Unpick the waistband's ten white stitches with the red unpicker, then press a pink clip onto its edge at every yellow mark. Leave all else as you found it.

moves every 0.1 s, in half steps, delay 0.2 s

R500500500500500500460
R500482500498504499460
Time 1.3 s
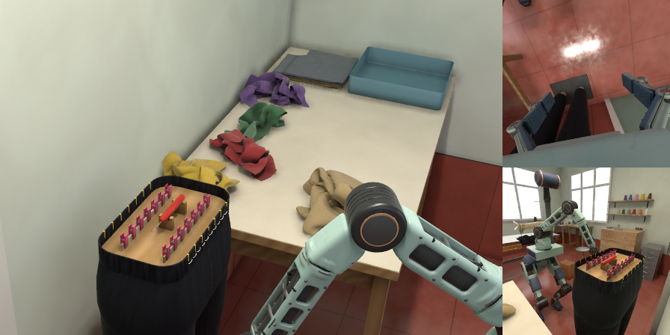C531 R516809485501600500464501407138e561663491

R502456499495510497460
R505426503491518496460
R507408502486524494460
R508398506485528492460
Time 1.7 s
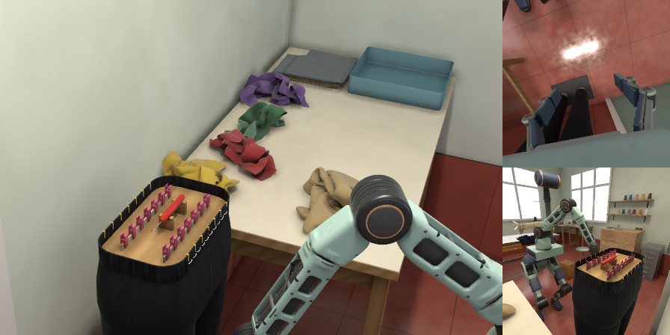C531 R516797485503600495455497411093e565658495

R508398506485528492460
R507402508485526492460
R506404513483526492471
R506410515483526492500
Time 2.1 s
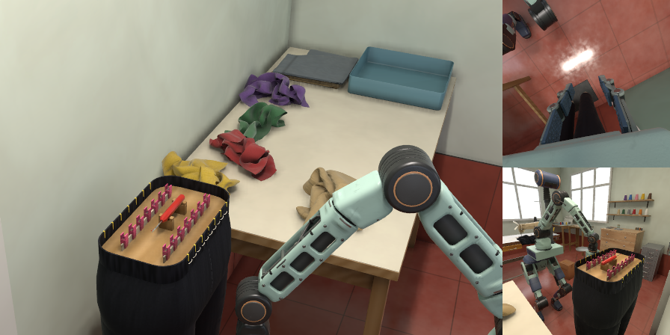C531 R517775487505598483437490423035e577647501

R508412519485528492500
R506412521485528492500
R507416525485528492500
R506420527485526492500
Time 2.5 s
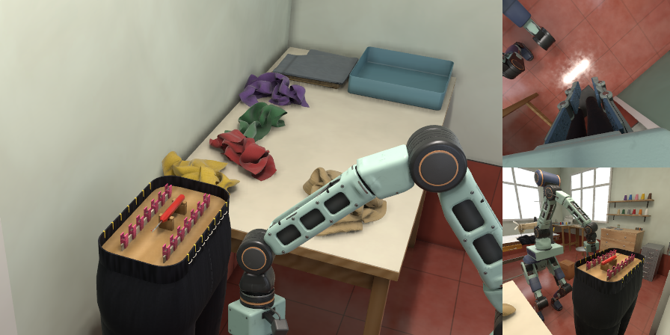C531 R519758490506596473424486436028e587640504

R506424529486526494500
R508426533484528494500
R506428536483528492500
R505432538485526492500
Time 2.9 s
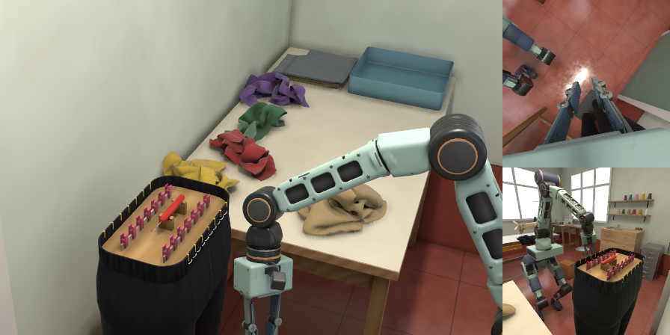C531 R520741496503592461412484455028e595636506

R505436540485526492500
R507438544485528492500
R507442546486528494500
R506444548486526494500
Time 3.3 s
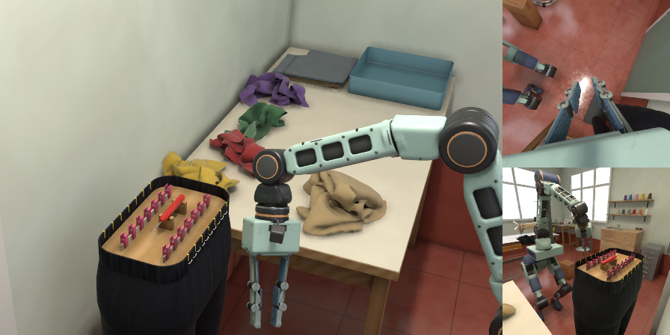C531 R521725506498587450403485479028e599634509

R507446552484526494500
R505450555483526492500
R507454558485528492500
R505456561485528492500
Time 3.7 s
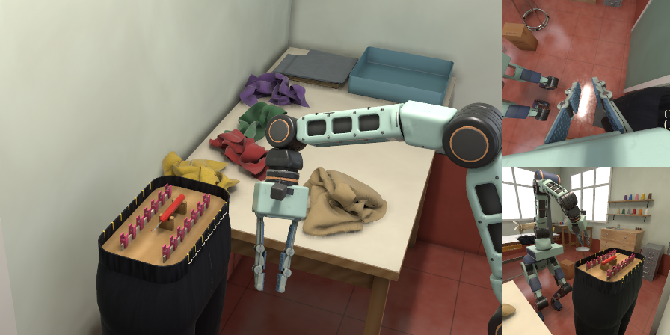C531 R523715516492581442401488497028e602634513

R506458563486526494500
R504462565486526494500
R506464569484528494500
R506470565486524494500
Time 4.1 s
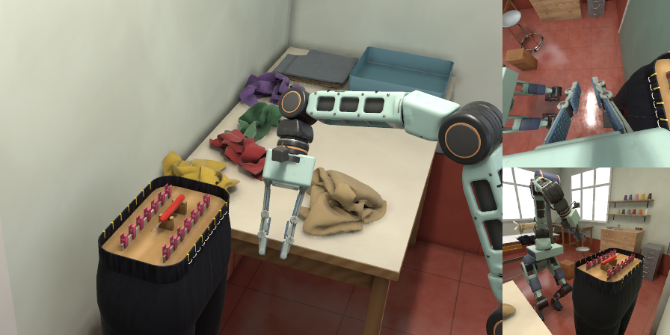C531 R524704532482575436402495522028e602636519

R505478553488520495500
R501488533493512498500
hold
hold
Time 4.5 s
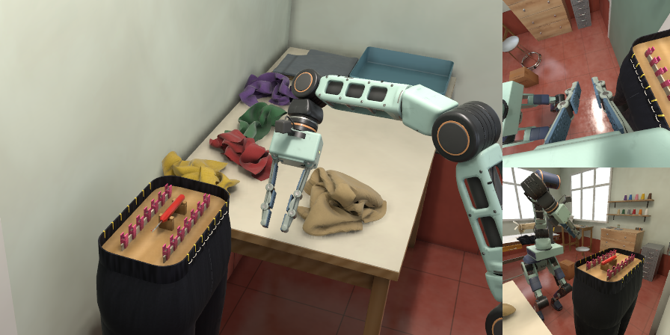C531 R525700542476571433406500534028e602639525

R499500498500500500500
hold
B501500500
B508499500
B520497499
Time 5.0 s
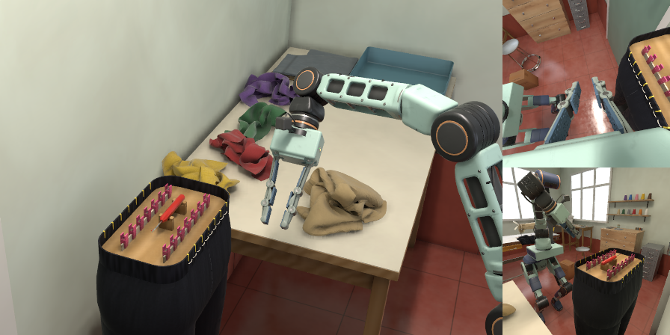C531 R525700542476570433406500534028e602639525

B534495499
B545493499
B555492499
B560491498
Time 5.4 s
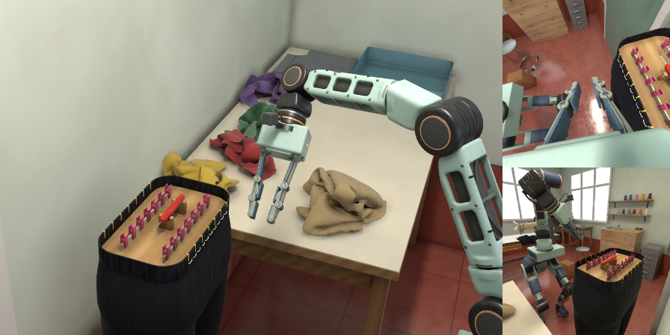C531 R511700550476571433406500534028e591639531

B562491498
B561491498
B556492498
B548493498
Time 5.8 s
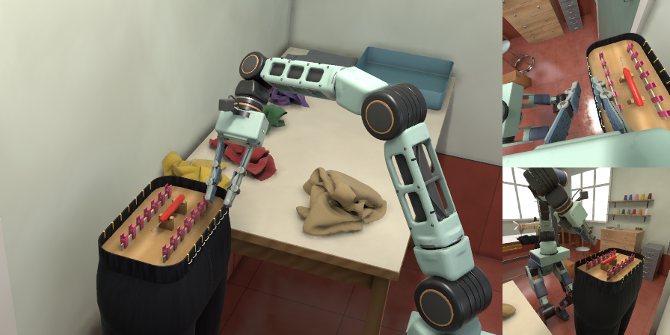C531 R488700564475571433406500535028e567639545

B538494499
B526496500
B513498500
hold
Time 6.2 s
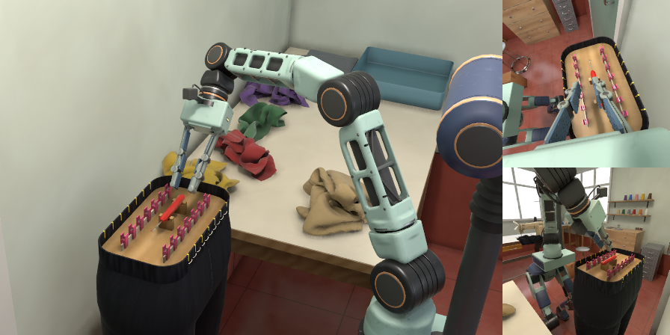C531 R475700572475570433406500535028e552639554

hold
hold
hold
hold
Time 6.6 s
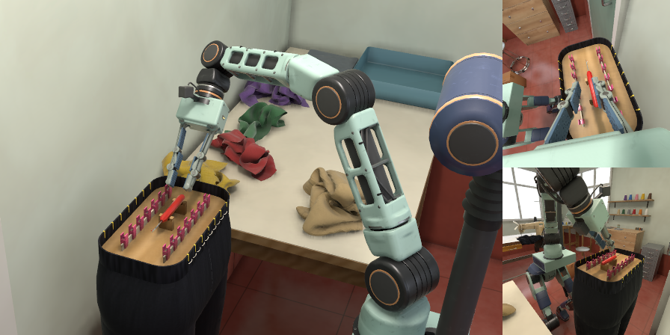C531 R475700572475570434406500535028e552639554

R493516496
R487534491
R482542489500498500500
R485542490
R490544495
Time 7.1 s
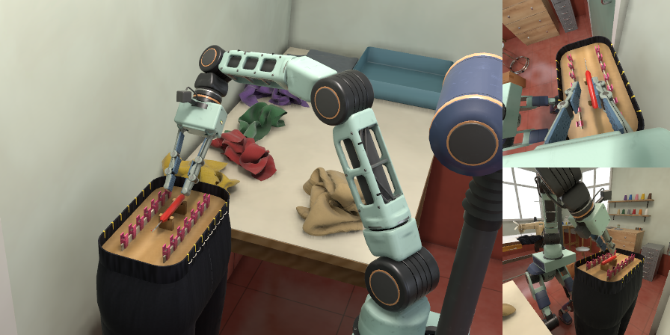C531 R473706570476570433406500534028e550640555

R498542499
R500532500
R500520500
R502510499
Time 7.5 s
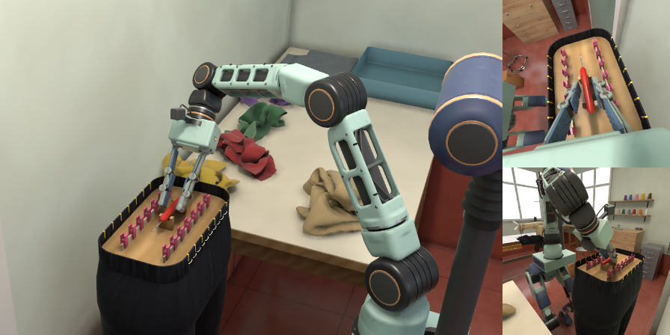C531 R471714570476570433406500534028e548642556

hold
hold
R498500501502500499472
hold
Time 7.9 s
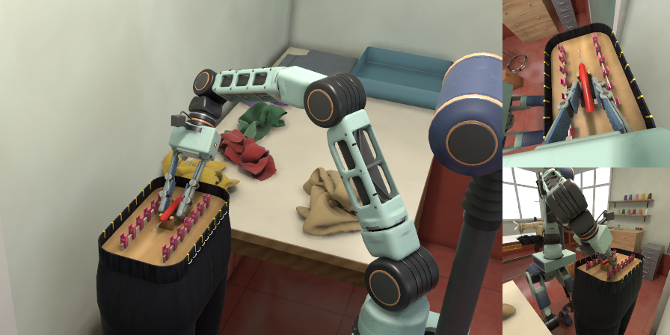C531 R471716570476570433406500534028e548642556

R500500500
hold
hold
hold
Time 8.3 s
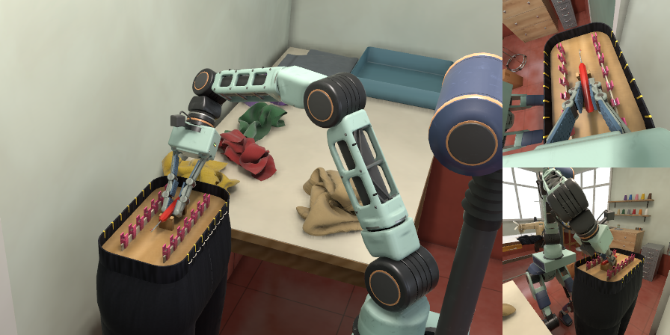C531 R471716570476571434406500534014e548641556

R500496500
R500482500
R500466500
R500464500
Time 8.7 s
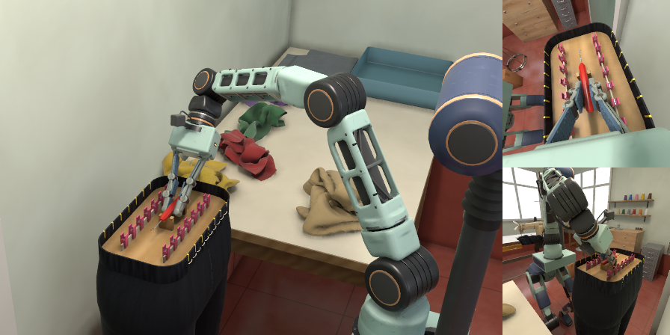C531 R471714570476571434406500534014e548641555

R500470500
R500484500
hold
R500500500498500501500
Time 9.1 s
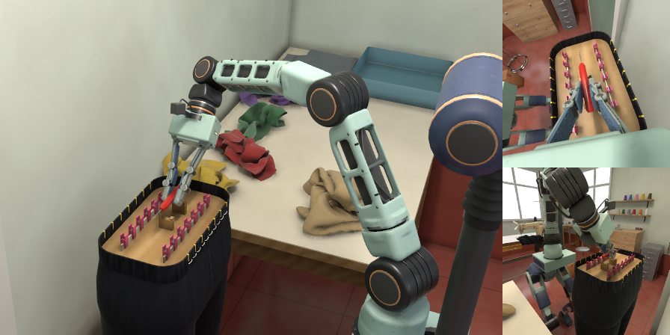C531 R471708570476571434406500534014e549640554

hold
R502500499501498502500
R506498500505488511500
R511492503509476522500
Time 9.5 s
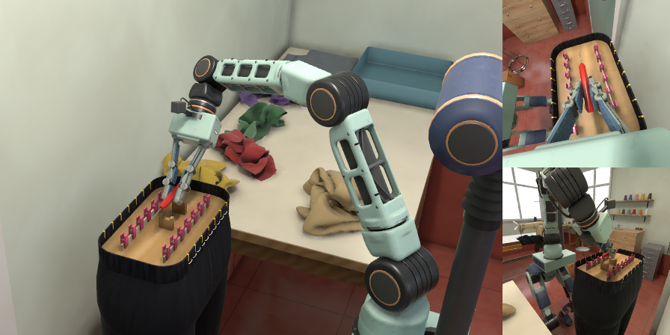C531 R472708570476571433405498532014e549640555

R520486505513462536500
R524484505518452547500
R528482504519446553500
R528482504519446553500
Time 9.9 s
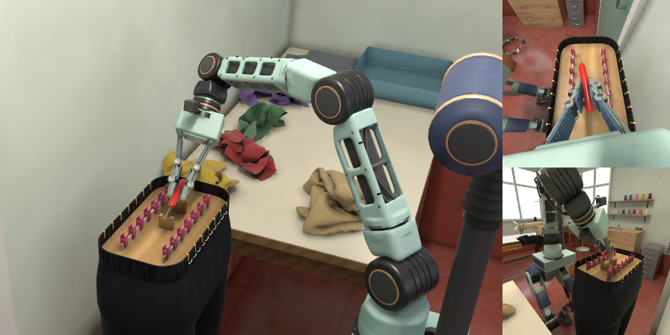C531 R476705571475571434405468502014e553639554

R526482505521444552500
R526482505521444552500
R526484505521444552500
R528486504519444553500
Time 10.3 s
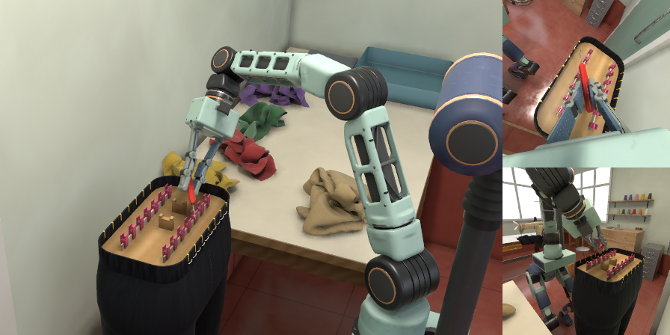C531 R482701572474571434433438460014e559636554

R528486504521444552500
R526486505521444552500
R526486505521446552500
R529488506521444552500
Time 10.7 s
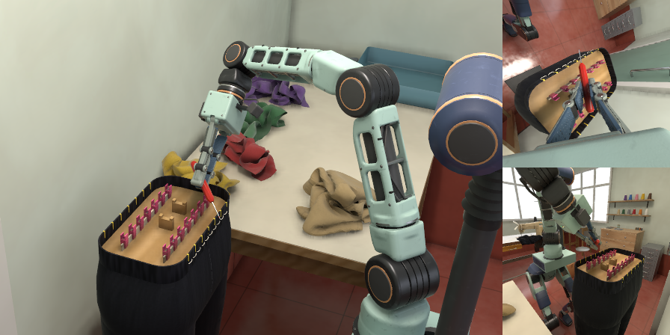C531 R488698573473570434484429431014e563634553

R528488504521446552500
R526488505523446552500
R526490505523444552500
R526492505523444550500
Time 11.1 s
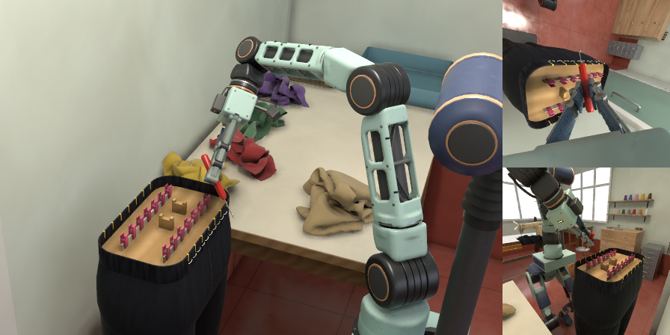C531 R493696574472570435533443425014e568633552

R526492505521444552500
R528490504522446554500
R528490504524446553500
R526492505522448548500
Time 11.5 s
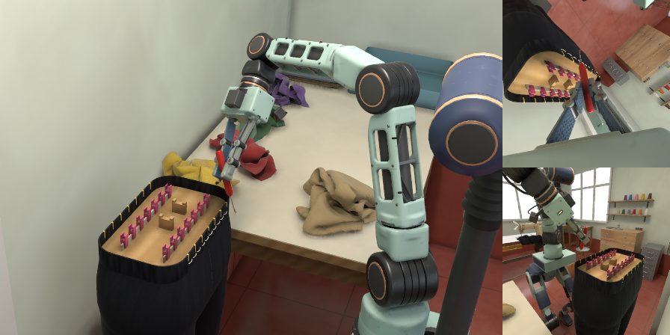C531 R499694575471570435578477441014e572631551

R518494503516460535500
R509498504511476522500
R504498501505488511500
hold
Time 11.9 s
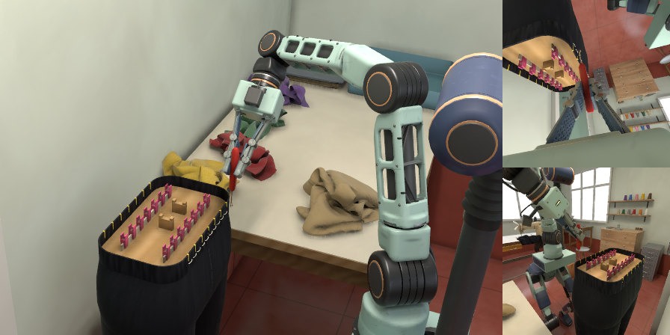C531 R503692575470570435594509467014e574631550

hold
hold
R494508500
R488514501499502502500
R490516501
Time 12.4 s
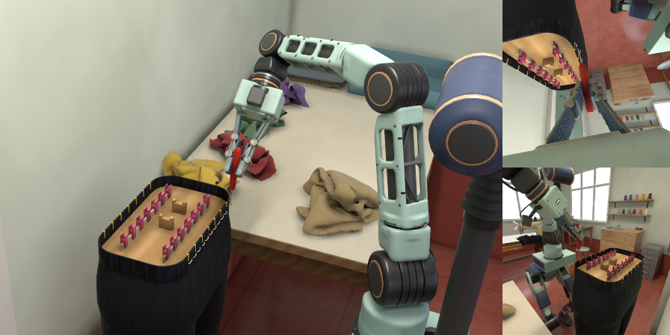C531 R503693575470570435594509467014e574631550

R496514501
R500518500
R500524500
R500524500
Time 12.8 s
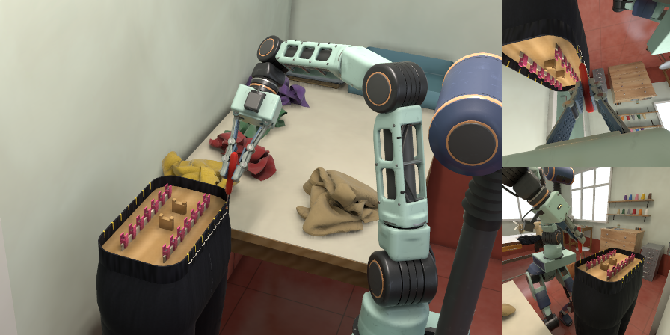C531 R502697576469569435594510466014e574631551

R500518500
R499500496
R497480490
R494470481
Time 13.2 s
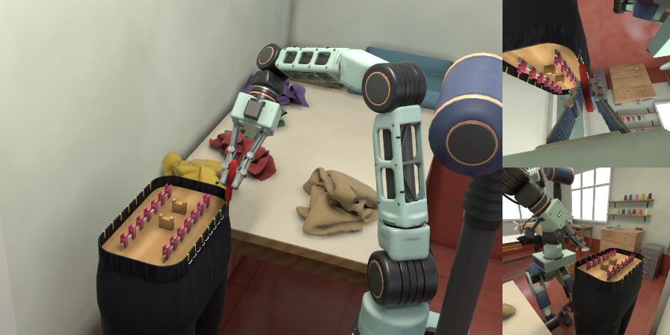C531 R502699575469569434594510466014e574632551

R491476476
R492490479
R495504489
R499516496
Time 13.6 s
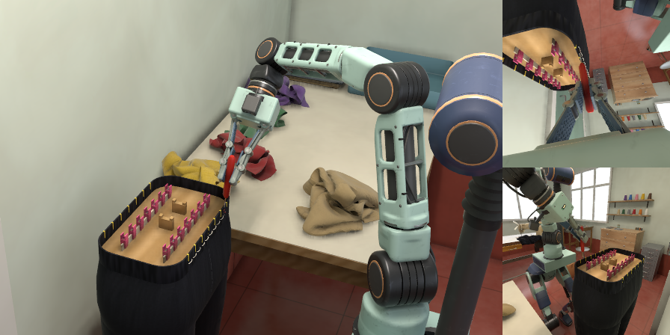C531 R500695571469569435594510466014e574630548

R500522500
R501524502
R500518500
R499498496
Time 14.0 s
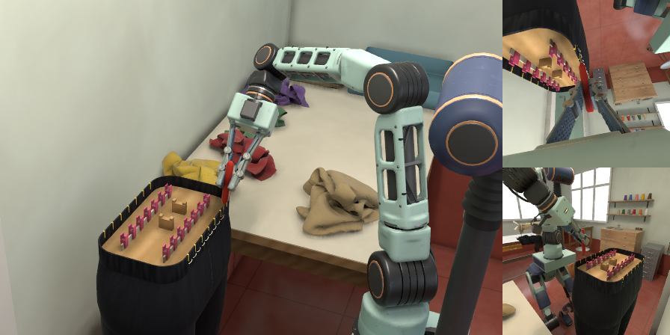C531 R500700571469569434594510466014e574630548

R497478490
R495472483
R491478476
R492490479
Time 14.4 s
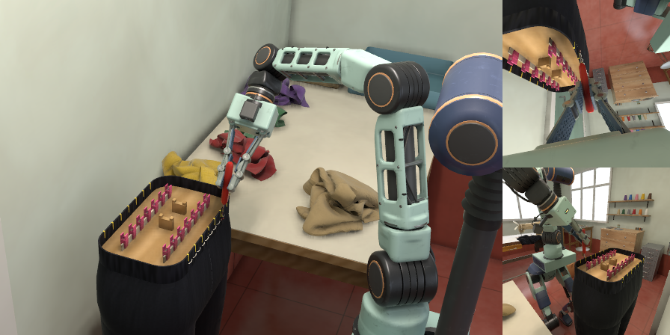C531 R499696569469569435594510466014e574629546

R495504489
R499516496
R500522500
R501522502
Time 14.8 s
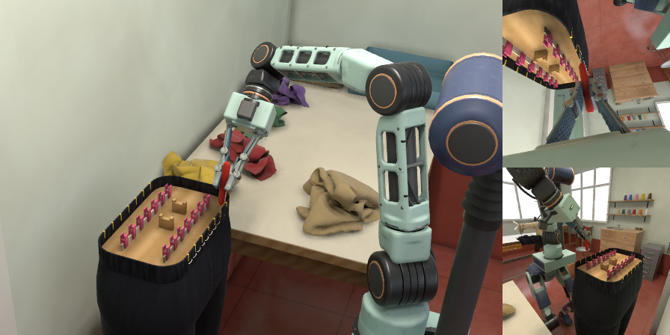C531 R498697566469569434594510466014e574629545

R500518500
R499500496
R497478490
R494472481
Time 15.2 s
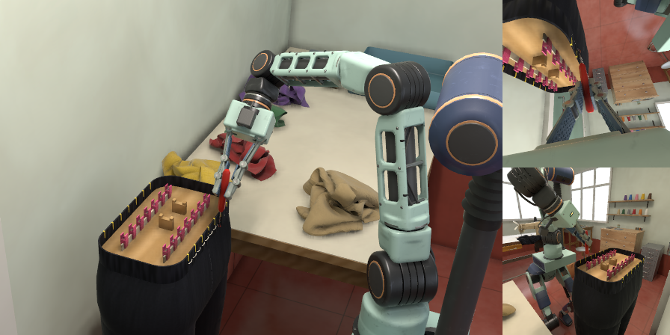C531 R498700565469569434594510466014e574629545

R493476475
R492488481
R495496489
hold
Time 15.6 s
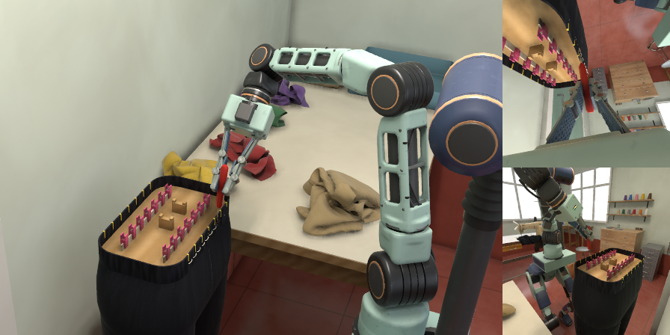C531 R497695561469569435594510466014e575628541

hold
hold
R500502500
R500508500
R500516500
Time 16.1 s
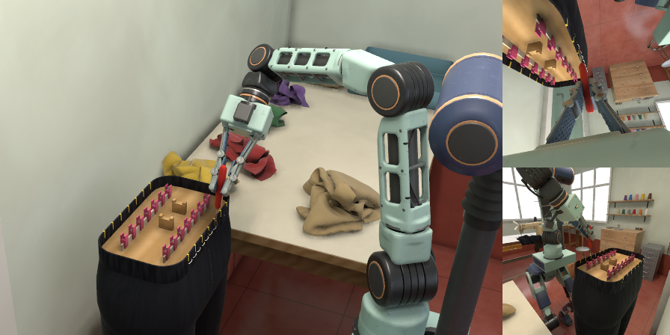C531 R496695561469569435594510466014e575628541

R500522500
R500522500502500499500
R500518500
R499500496
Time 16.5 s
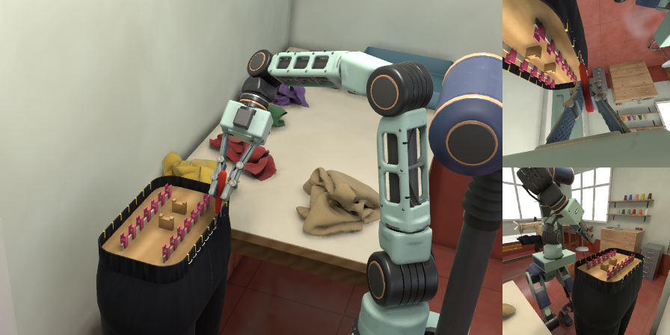C531 R496699561469569435594510466014e574628542

R497480490
R494470481
R491476476
R492490481
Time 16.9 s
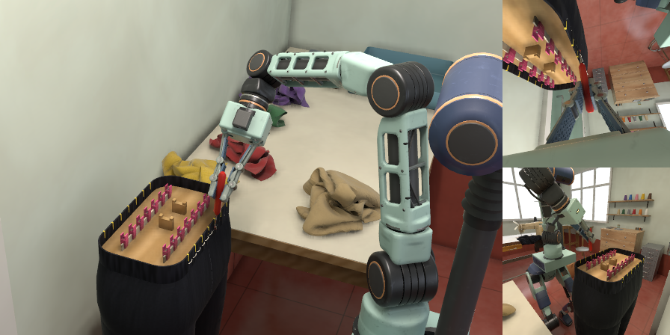C531 R496696559469570435594510466014e575627540

R495504489
R499516496
R500522500
R501524502
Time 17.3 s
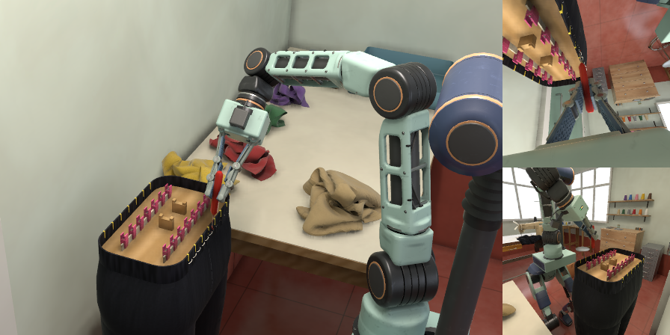C531 R495696556469570435594510466014e575627538

R500518500
R499500496
R497480490
R494472481
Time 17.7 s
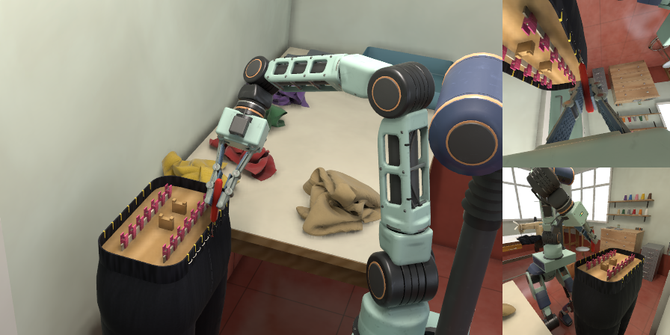C531 R495699556469569435594510466014e574627539

R493476475
R492490481
R495504489
R497514497
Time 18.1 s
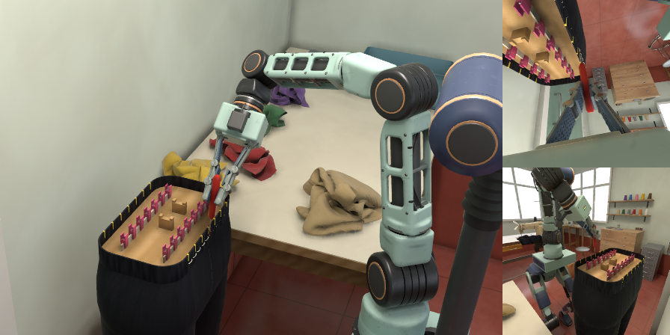C531 R493695551469570435594510466014e575626535

R499522498
R500524500
R500518500
R499498498
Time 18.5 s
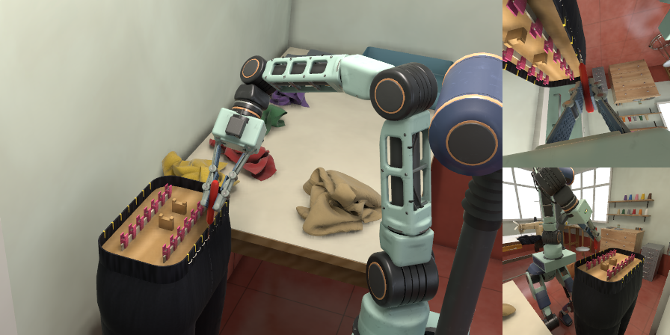C531 R493699551469569435594510466014e575627536

R498478492
R494472481
R492476473
R492488479
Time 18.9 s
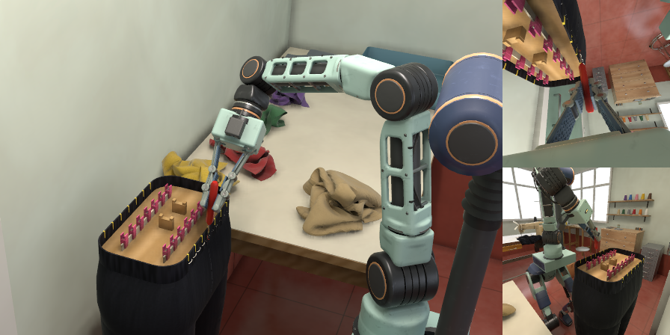C531 R492696548469570435594510466014e575626534

R495496489
R499500496498500501500
R500500500
hold
